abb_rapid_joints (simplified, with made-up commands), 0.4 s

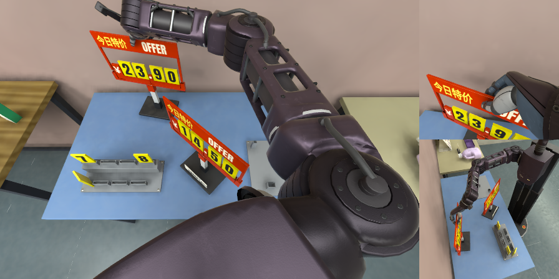R joints 85 25 -86 68 42 -61 109, 723 -99 342, 41 39 -83, 73 -69 4, 1, tips 12 32 104, 18 46 105, 2 46 106, -10 58 102, -23 60 92. Torso joints 761. Base. Camera 109 -35 696, 42 -24 -88, -50 -87 0
MoveAbsJ [85.3,24.7,-86.3,67.9,42.2,-60.7,109.3], v10, fine, tool0;
g_MoveTo 1.4;
Set_thumb [11.9,32.2,104.5];
Set_index [18.1,46.2,105.2];
Set_middle [2.3,46.0,105.6];
Set_ring [-10.5,58.4,102.1];
Set_little [-23.5,59.9,92.1];
Set_torso [761.1];
Set_base [0.0,0.0,0.0];

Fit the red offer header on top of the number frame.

MoveAbsJ [84.7,24.3,-86.5,66.9,41.9,-60.2,109.0], v20, fine, tool0;
g_MoveTo 0.0;
Set_thumb [11.8,45.0,99.8];
Set_index [17.4,39.6,102.8];
Set_middle [3.2,39.7,102.7];
Set_ring [-10.5,58.3,102.1];
Set_little [-23.4,59.7,92.1];
Set_base [0.0,0.1,0.0];
